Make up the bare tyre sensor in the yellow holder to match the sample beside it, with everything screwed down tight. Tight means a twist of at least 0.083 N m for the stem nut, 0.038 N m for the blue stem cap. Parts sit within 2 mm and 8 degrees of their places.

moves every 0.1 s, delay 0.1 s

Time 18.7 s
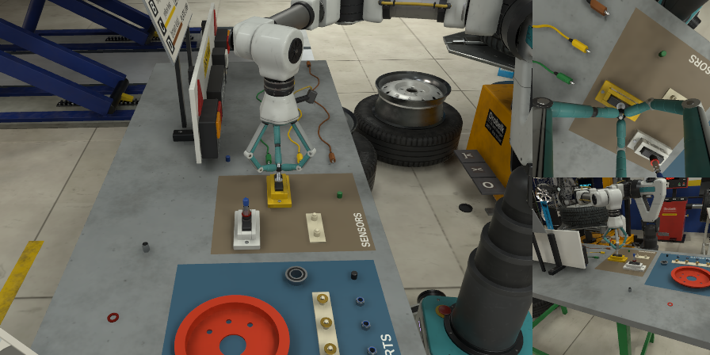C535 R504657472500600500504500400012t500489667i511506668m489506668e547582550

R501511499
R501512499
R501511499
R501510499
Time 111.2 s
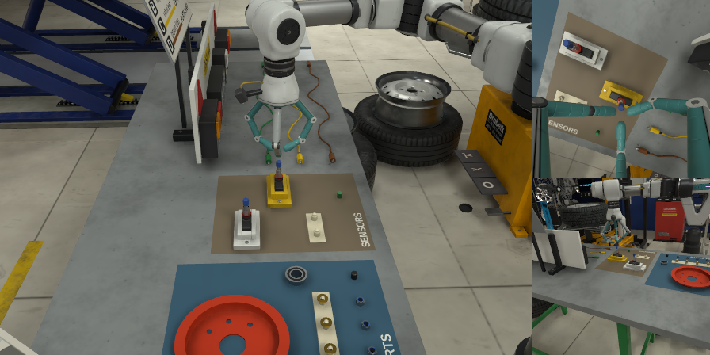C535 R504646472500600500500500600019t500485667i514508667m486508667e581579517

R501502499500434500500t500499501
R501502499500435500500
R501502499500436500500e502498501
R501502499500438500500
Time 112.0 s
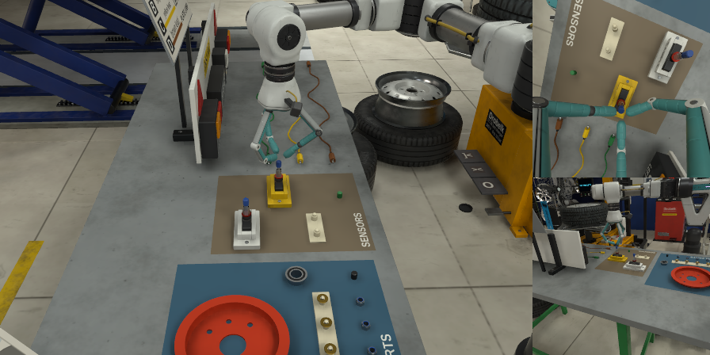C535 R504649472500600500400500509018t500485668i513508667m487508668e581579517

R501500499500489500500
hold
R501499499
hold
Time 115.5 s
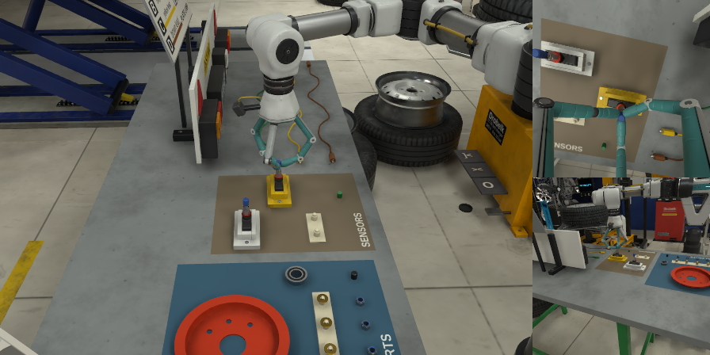C535 R504655472500600500540500592007t500491667i509505667m491505667e581581517

R501499500500568501500
R501499499500568500500
R501499499500567500500
R501499499500568500500
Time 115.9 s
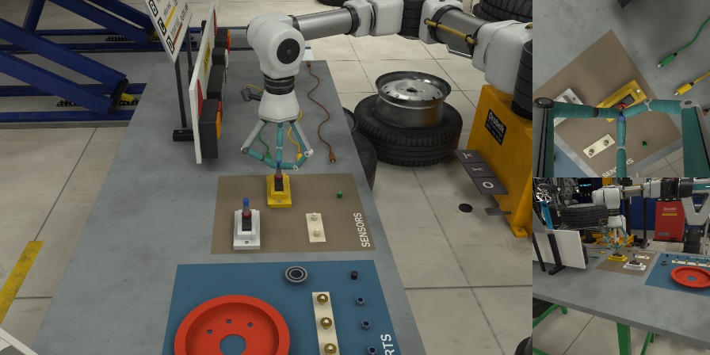C535 R504655472500600500594500533007t500491667i509504667m491505667e581580517

R501499499500568500500
R502499499500568500500
R502499499500567500500e500498500
R502499499500567500500
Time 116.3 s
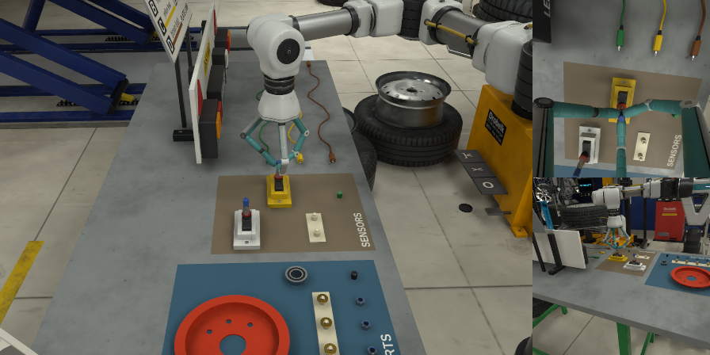C535 R504655472500600500588500453007t500491667i509504667m491505667e581581517

R501499499500568500500
R501499499500568500500
R501499499500568500500
R501499499500568500500
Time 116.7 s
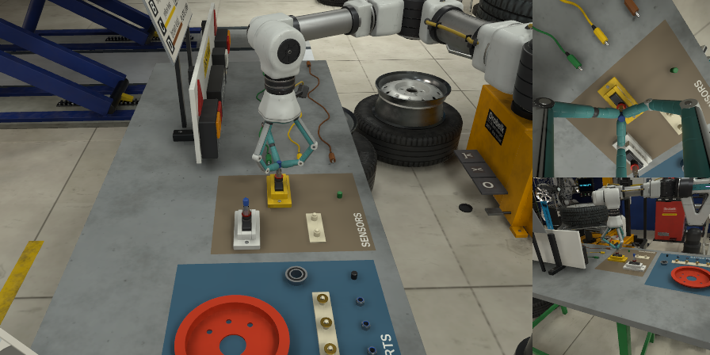C535 R504655473500600500525500403007t500491667i509504667m491505667e581581517

R502499498500568500500
R502499498500567500500e500499500
R501499498500564500500
R501499499500545500500
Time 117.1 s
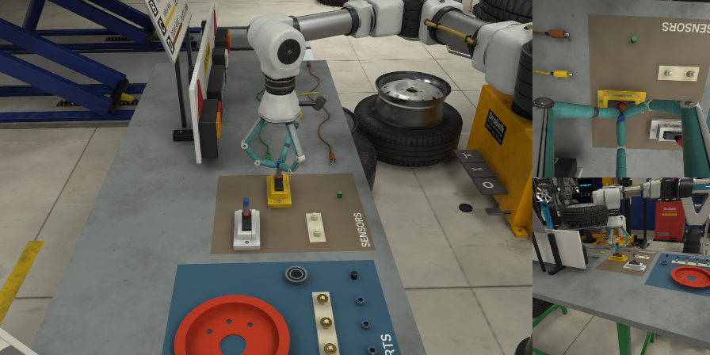C535 R504656472500600500446500416007t500490667i509504667m491505667e581581517

hold
hold
R501499499500501500500t500502499i496500498m502497498
hold
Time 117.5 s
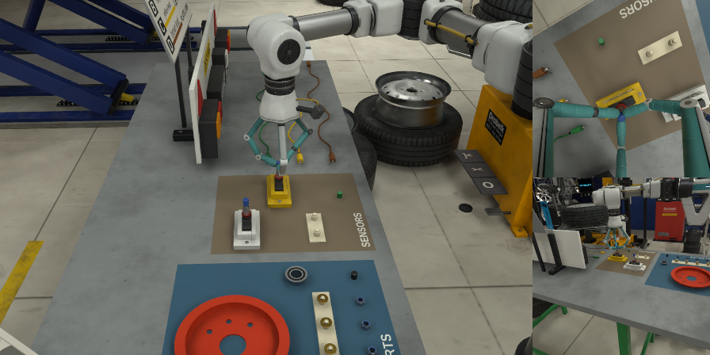C535 R504656472500600500418500443007t500491667i509504667m491505667e581581517

Ri497500499m502498499
Rt500501500i499499500m501500500
R501499499500496500500t500499500i501499500m500501500
R501499499500477500500t500498500i502500500m499501500
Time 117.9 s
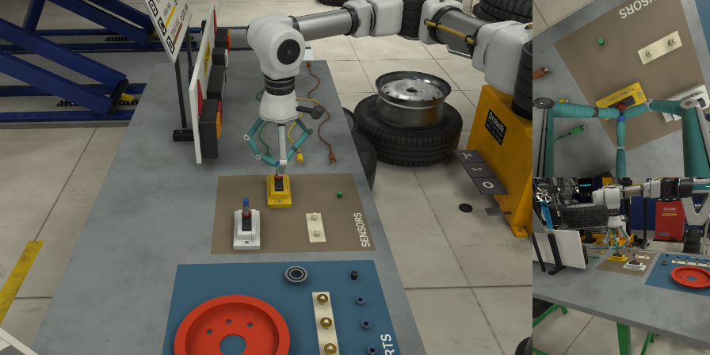C535 R504656472500600500418500443007t500490667i508505667m491505667e581581517

R501499499500455500500t500498500i502501500m499501500
R501499499500438500500t500497500i502501500m498501500
R501498499500433500500i502501500m498501500
R501498499500432500500e502497501
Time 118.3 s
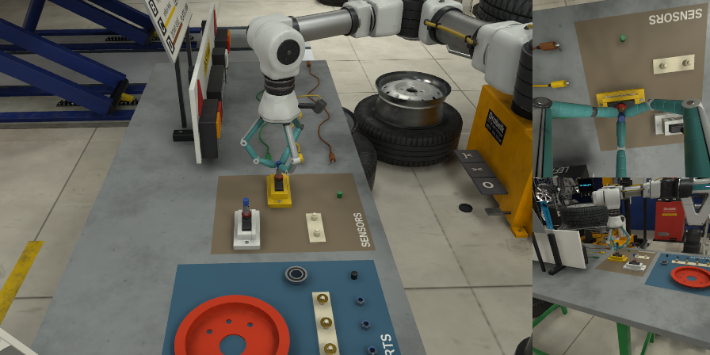C535 R504656472500600500449500414012t500488667i511506667m489506668e581581517

R501498499500432500500t500499500
R501498500500431501500
R501499500500431500500
R500499500500431500500
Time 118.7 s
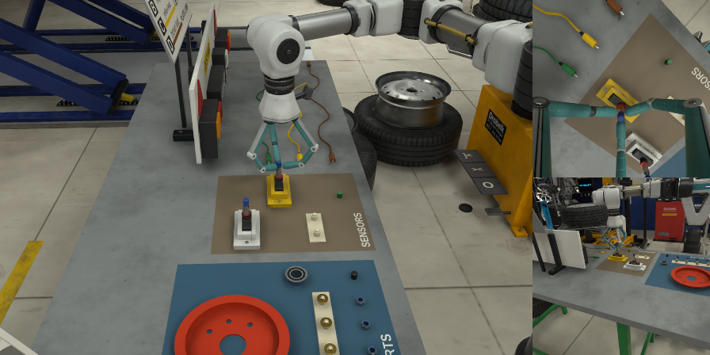C535 R504655472500600500530500405015t500486667i512507667m488507668e581580517

R500499499500432500500
R500498498500432501500i500501500
R501498498500432501500
R501498499500431500500
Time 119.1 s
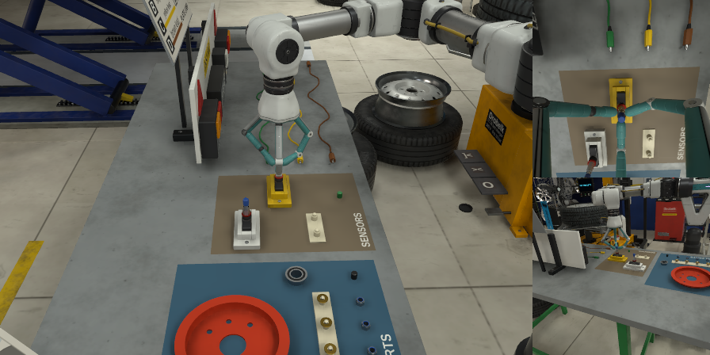C535 R504656473500600500591500458015t500486667i512507667m488507668e581581517

R501499499501431500500e499496500
R501499499500432500500
R501498498500432501500
R501498498500432500500
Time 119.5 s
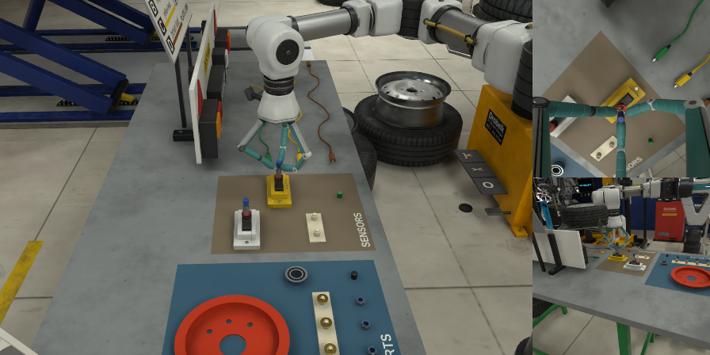C535 R504656472500600500592500539016t500486667i512507667m488507668e581580517

R501498499500431500500
R501499499500431500500
R501499499500432500500
R501498499500432500500
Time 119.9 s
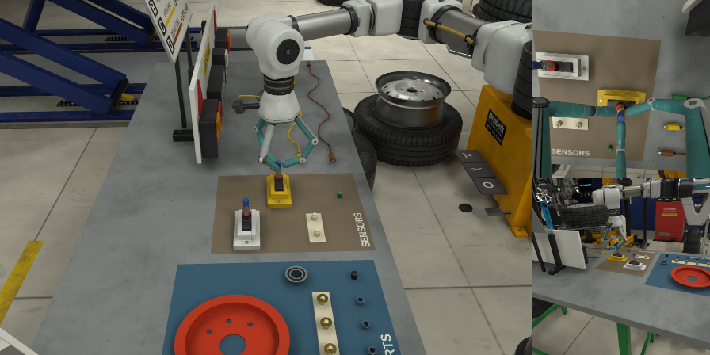C535 R504655472500600500532500595016t500486667i512507667m488507668e581580517

R501498498500432500500
R501498498500431500500
R502499499500431500500e502498501
R502499499500432500500
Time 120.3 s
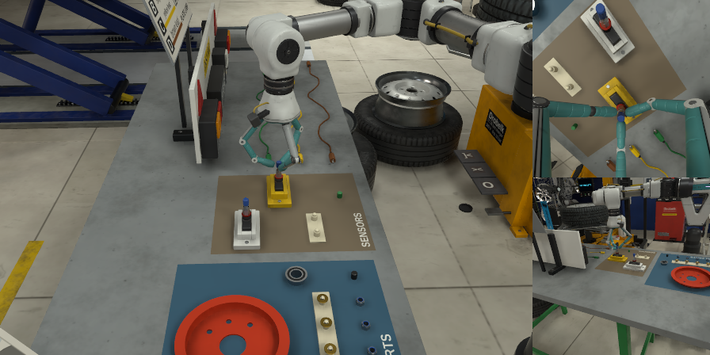C535 R504655472500600500452500588016t500486667i512507667m488507668e581581517

R501498499500432500500
R501498499500432500500
R501499500500435500500
R501499500500455500500
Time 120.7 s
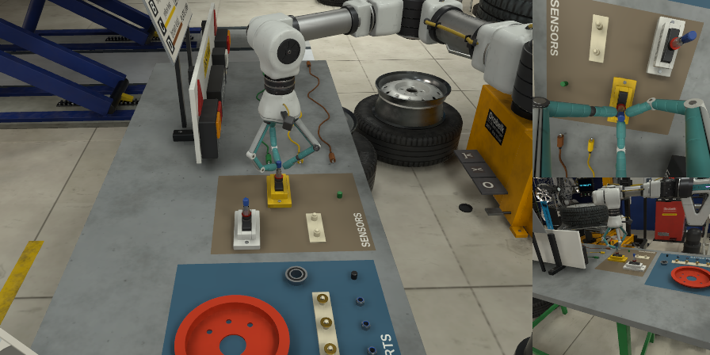C535 R504655472500600500403500523016t500486667i512508667m488507668e581580517

R501499499500477500500
hold
hold
R501498499
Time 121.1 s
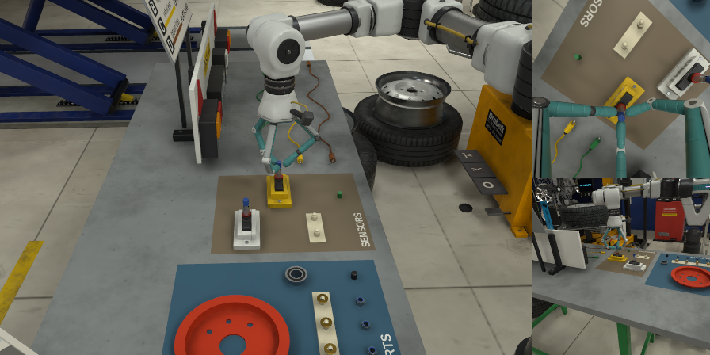C535 R504655472500600500401500483016t500486667i512507667m488507668e581581517

Rt500503500i498498500m503499500
Rt500505500i496497500m504498500
Rt500505500m504498500
Rt500505500i496498500m504497500
Rt500501499i498499499m502499499
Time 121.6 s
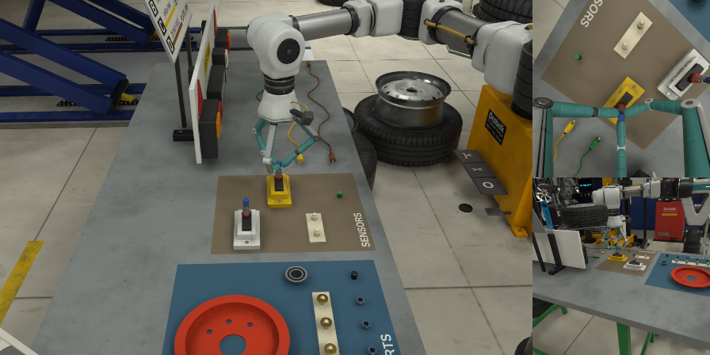C535 R504655472500600500401500483008t500490668i509505668m491505668e581581517

Rt500503497i496497497m505497496
R501499499500503500500
R501499499500523500500
R501499499500545500500i496498498m503498498
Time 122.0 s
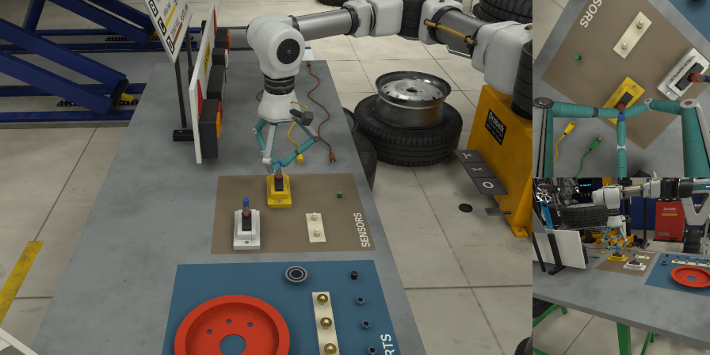C535 R504655472500600500401500486007t500490667i509505667m492505667e581581517

R501499499500561500500
R501498499500567500500e500496500
R501498498501568500500
R501498498501569500500
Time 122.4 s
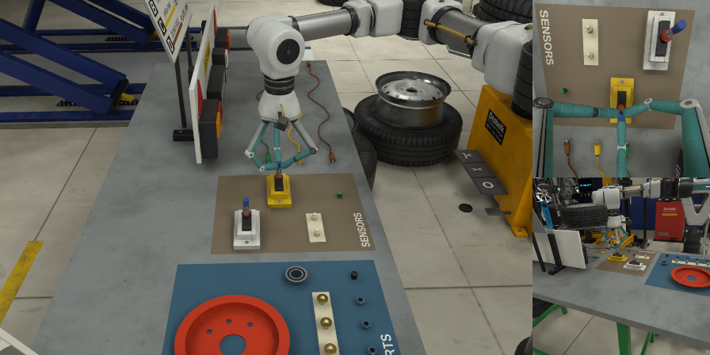C535 R504655472500600500416500555007t500490667i509505667m492505667e581581517

R501499499500569500500
R500499500500569501500
R501499500500568501500
R501498499500568500500
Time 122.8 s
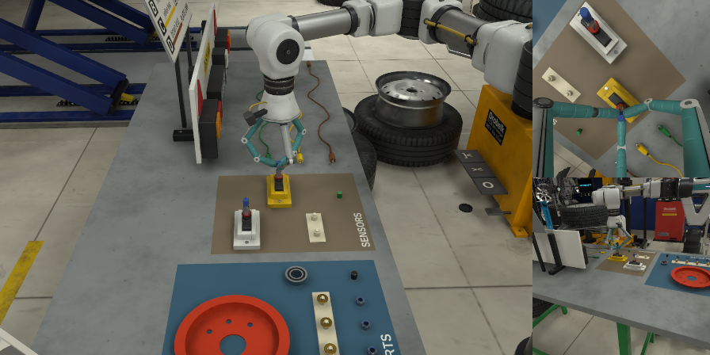C535 R504656472500600500485500599007t500490667i509505667m492505667e581580517

R501498499500568500500
R501499499500569500500
R501499499500569500500
R501498499500569500500e500498500
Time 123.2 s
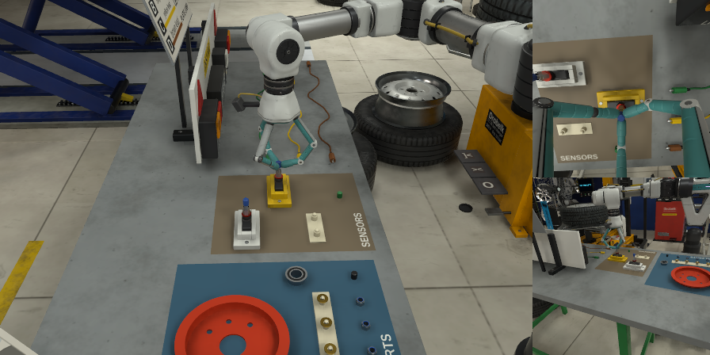C535 R504656472500600500563500578007t500490667i509505667m492505667e581581517

R501498500500568500500
R501498500501568500500
R501499499501568500500
R501499499500569500500m503496498
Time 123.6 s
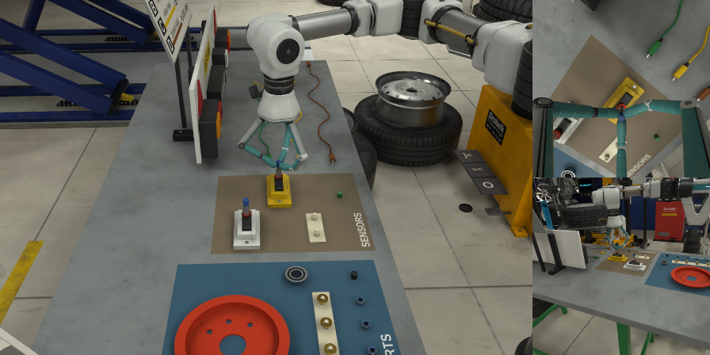C535 R504655473500600500600500506007t500490667i509505667m492505667e581580517

R501499499500569500500
R502499499500569500500
R502498499500568500500
R502499499500568500500e500497500
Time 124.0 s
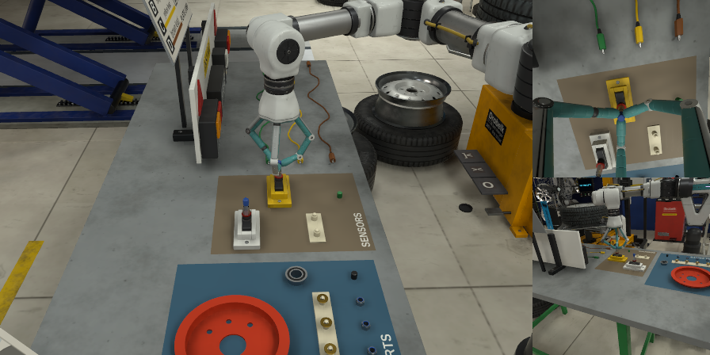C535 R504656473500600500571500430007t500490667i509505667m491505667e581581517

R501499499500568500500
R501499499500569500500
R501499499500569500500
R502499499500569500500
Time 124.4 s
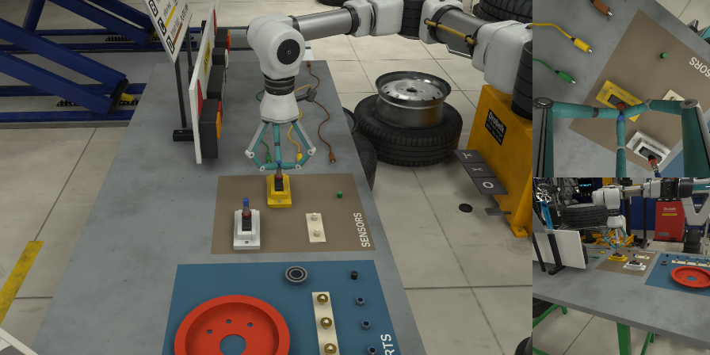C535 R504656472500600500496500400007t500490667i509505667m491505667e581580517

R501498499500568500500
R501498498500564500500
R501499498500545500500
R501499498500523500500
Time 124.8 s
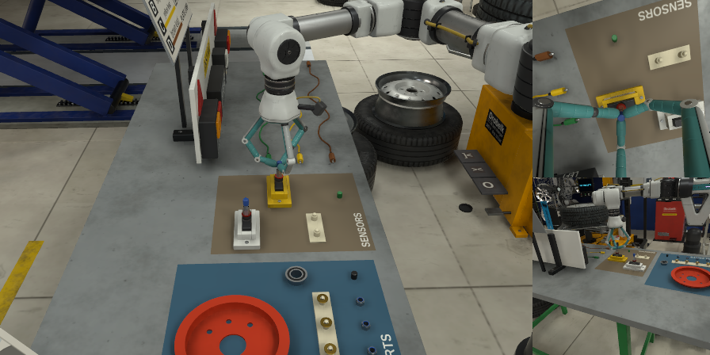C535 R504656472500600500425500434007t500490667i509505667m491505667e581581517

Ri496498497m503498499
hold
hold
Rt500502499i497498498m502498499
R501498499500496500500t500501500i499499500m501499500
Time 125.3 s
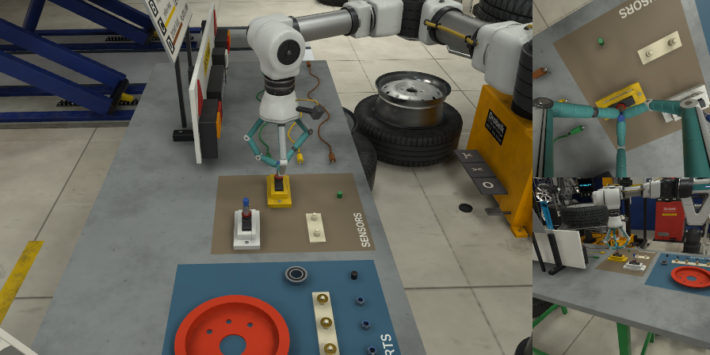C535 R504656472500600500418500443007t500490667i508505666m491505667e581581517

R501498499500477500500t500499500i501500500m499500500
R501498500500455500500t500499500i501501500m499501500
R501499500500439500500t500498500i502501500m498501500e500497500
R501499500500433500500t500498500i502501500m498501500
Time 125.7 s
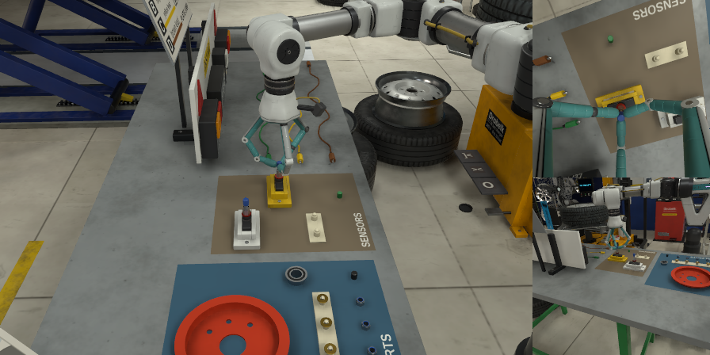C535 R504656472500600500434500425010t500489667i510506667m490505667e581581517

R501498499500432501500
R501498499500431501500t500499500m499501500
R501498499500431501500t500499500i501501500m499501500
R501499499501432500500
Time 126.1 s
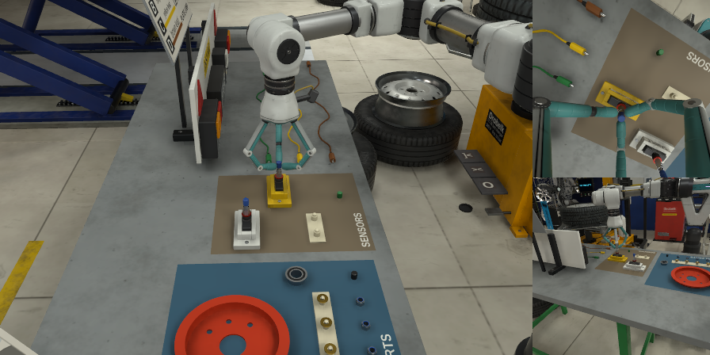C535 R504656472500600500509500400014t500487667i511506667m488506668e581580517

R500499499501432500500t500499500
R500498499501432500500
R500498499500431500500
R501499499500431500500e500498500
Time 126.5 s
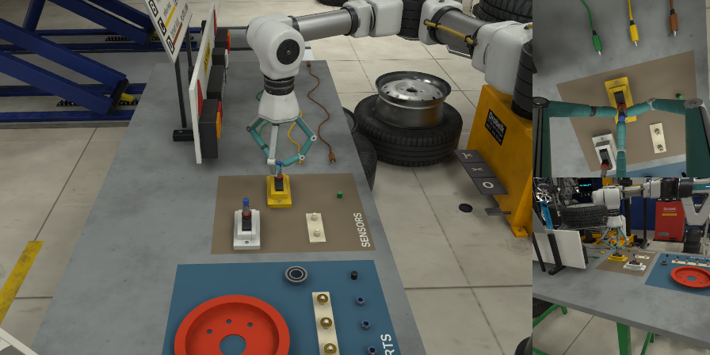C535 R504656473500600500580500440016t500486667i512507667m488507668e581581517

R501499499500431500500
R501498498500432500500
R501498498500432500500
R501499499500432500500
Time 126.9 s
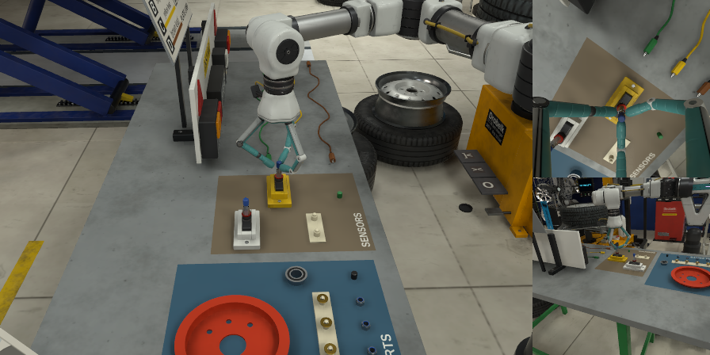C535 R504655472500600500598500520016t500486667i512507667m488507668e581580517

R501499499500432500500
R501498499500432500500
R501498498500431500500e502498501
R501498498500431500500
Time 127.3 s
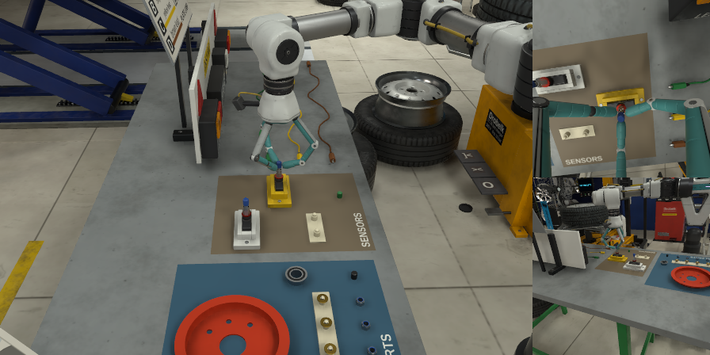C535 R504656472500600500552500585016t500486667i512507667m488507668e581581517

R501498498500431500500
R502499499500432500500
R502499499500432500500
R502498499500432500500
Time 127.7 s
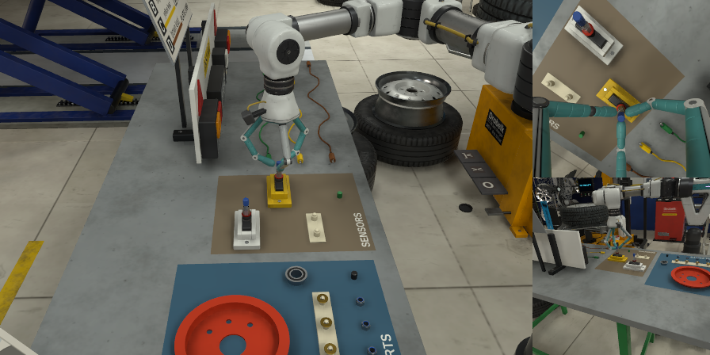C535 R504655472500600500471500596016t500486667i512507667m488507668e581581517

R501498499500431500500
R501499499500431500500e500499500
R501499500500432500500
R501498499500436500500
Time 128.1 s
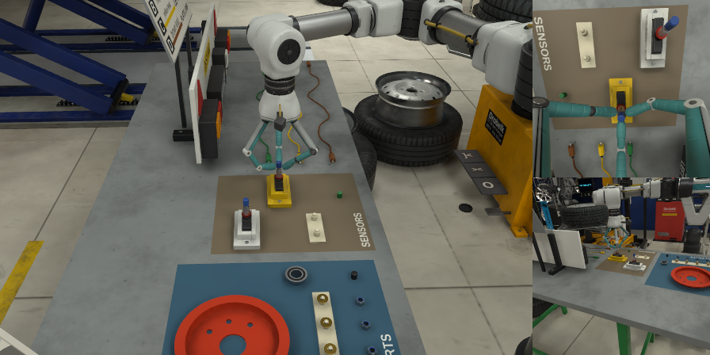C535 R504655472500600500409500542016t500486667i512507667m488507668e581581517

R501498499500455500500
R501499499500477500500
R501499499
hold
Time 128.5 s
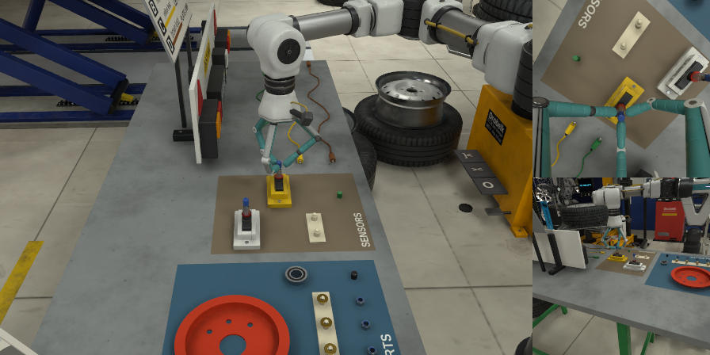C535 R504655472500600500401500484016t500486667i512507667m488507668e581581517

hold
Rt500505500i496498500m504497500
hold
Rt500505500i496498500m504498500
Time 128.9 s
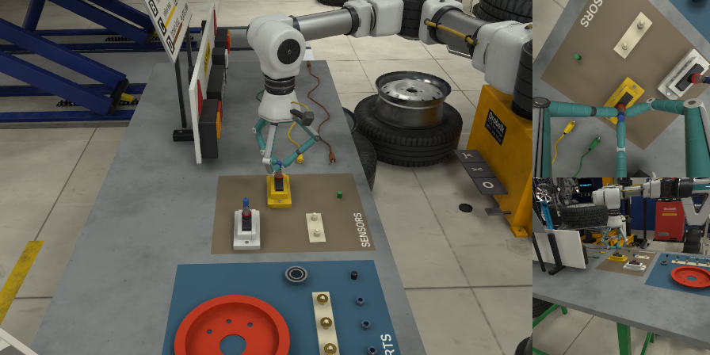C535 R504655472500600500401500483011t500488667i510506667m490506668e581581517

Rt500499500i496497501m501500500
Rt500502499i498498499m503498498
Rt500504497i496497497m506497496
R501499499500512500500t500504498i498499497m504498497
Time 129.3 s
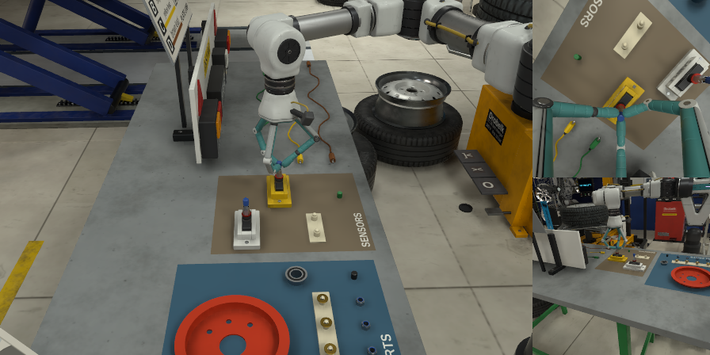C535 R504655472500600500401500484008t500489668i508505668m490505668e581581517

R501498499500534500500
R501498499500554500500t500502499i498500499
R501498499500565500500e500498500
R501499499500568500500i496499498m503497498
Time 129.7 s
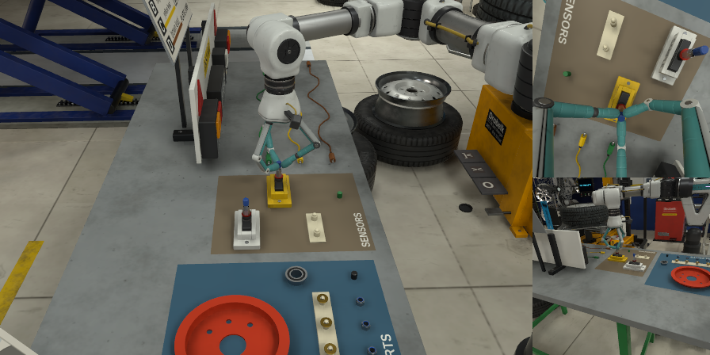C535 R504655472500600500403500526007t500490667i509505667m491505667e581581517

R500498499500569500500t500503499
R501499499500568500500m504496498
R500499499500568500500t500503498
R501499499500568500500
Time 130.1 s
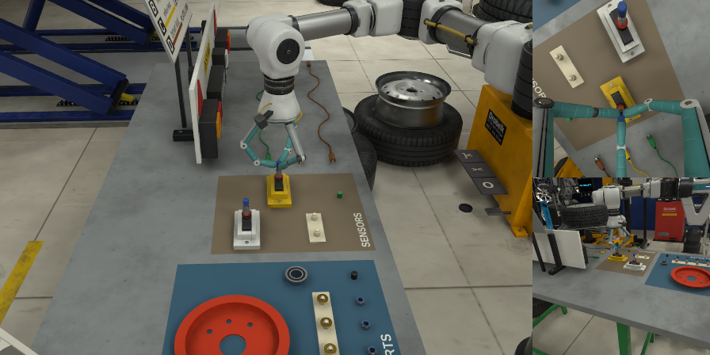C535 R504655472500600500454500589007t500491667i509505667m491505667e581580517

R501498499500569500500i496499498
R501498499500569500500e500498500
R501498499501569500500
R501498499501568500500
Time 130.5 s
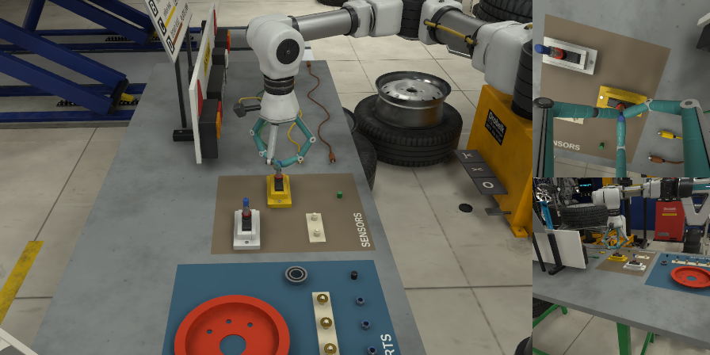C535 R504656472500600500536500593007t500491667i508505667m491505667e581581517

R501499499500568500500
R501499500500568501500
R501499500500569500500
R501499499500569500500
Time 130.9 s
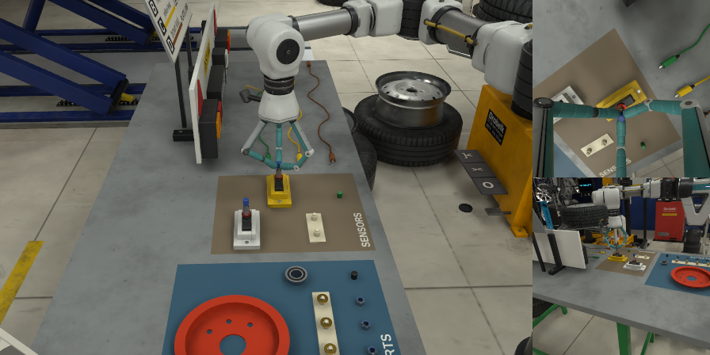C535 R504656472500600500593500537007t500491667i508505667m491505667e581581517

R501498499500569500500
R502498499500568500500e500496500
R502498499500568500500
R501498499500568500500
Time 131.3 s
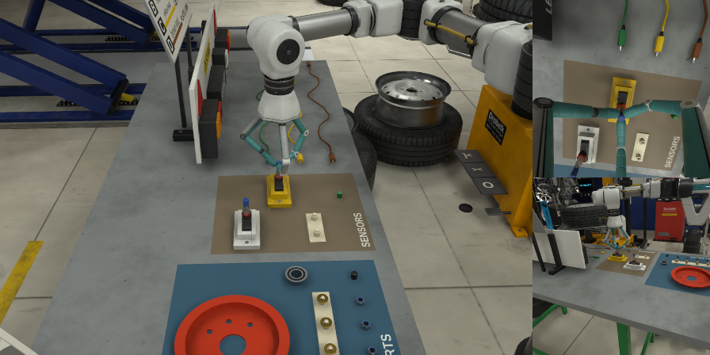C535 R504656472500600500590500455007t500491667i508505667m491505667e581581517

R501499499500569500500
R501499499500569500500
R502499499500569500500
R502498499500568500500
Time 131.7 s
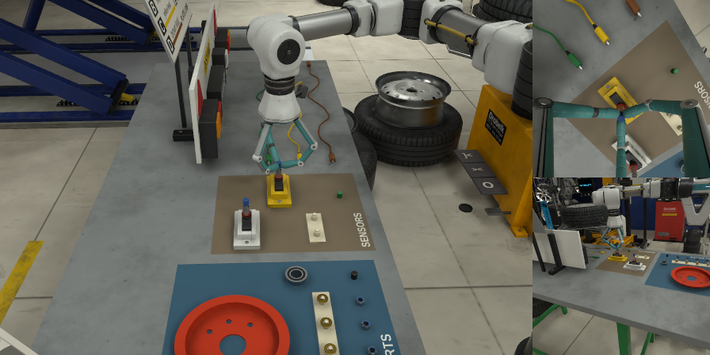C535 R504656472500600500527500404007t500491667i508505667m491505667e581580517

R501498499500568500500
R501499499500569500500
R501499498500569500500
R501499498500556500500
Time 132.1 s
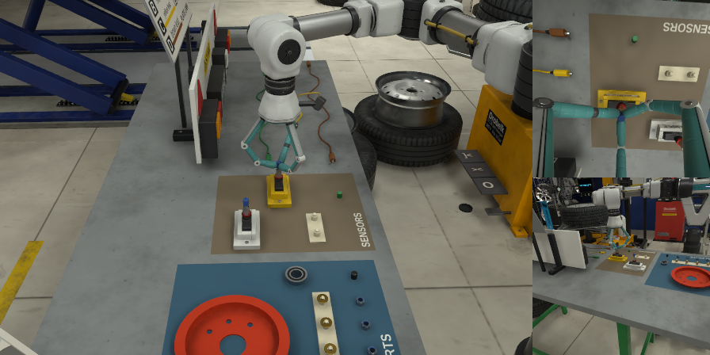C535 R504656472500600500446500416007t500491667i508505667m491505667e581581517

R501498498500534500500
R501498499
hold
hold
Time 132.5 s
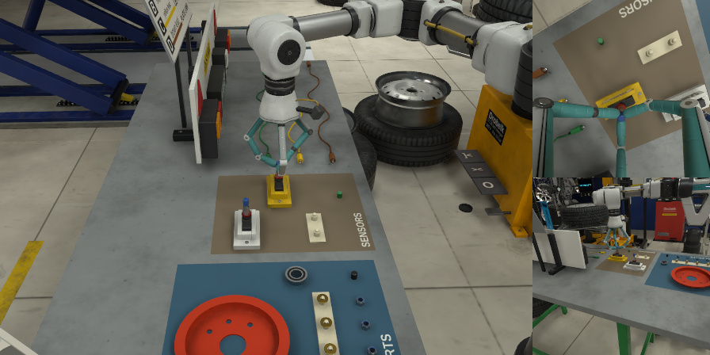C535 R504656472500600500418500443007t500491667i508505667m491505667e581581517

hold
Rt500501500i498499499m502498499
R501499499500496500500t500501500i499500500m501500500e500497500
R501499499500476500500t500499500i501501500m499500500e500495500
R501498499500454500500t500498500i502501500m498501500
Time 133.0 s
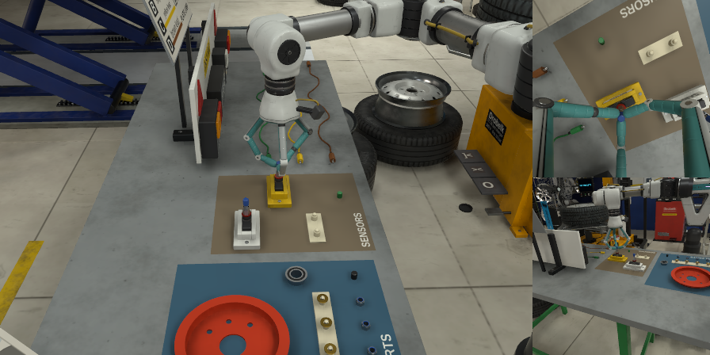C535 R504656472500600500419500441008t500490667i509505667m491505668e581581517

R501498499500438500500t500497500i502501500
R501499500500433500500i502501500m498501500
R501499500500432500500
R501499500500432500500t500499500m499501500
